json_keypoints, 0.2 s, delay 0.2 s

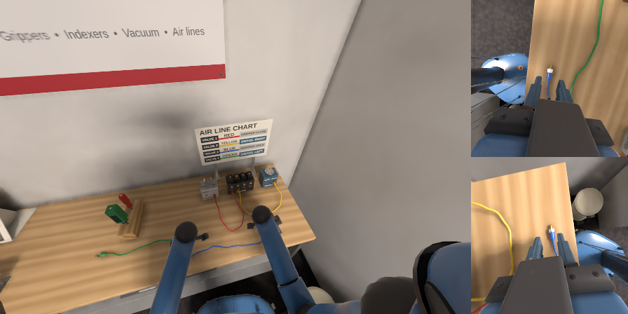R 412 -235 959, 9 -46 -89, -98 -18 -1, 32. L 334 220 962, -4 33 -94, 99 13 0, 32. Base. Camera 112 -7 1747, 72 -6 -69, -8 -100 0
{"right": {"points": [401.3, -180.2, 1065.5, 437.7, -230.2, 959.4, 386.6, -239.6, 959.0]}, "left": {"points": [339.2, 180.9, 1075.0, 360.0, 223.5, 961.7, 308.5, 216.6, 961.6]}, "base": [0.0, 0.0, 0.000]}

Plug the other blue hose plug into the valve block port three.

{"right": {"points": [401.6, -193.6, 1029.5, 435.4, -244.7, 923.1, 383.9, -252.4, 923.1]}, "left": {"points": [340.3, 190.7, 1035.4, 359.9, 234.9, 922.5, 308.6, 226.7, 922.4]}, "base": [-0.1, 0.0, 0.000]}
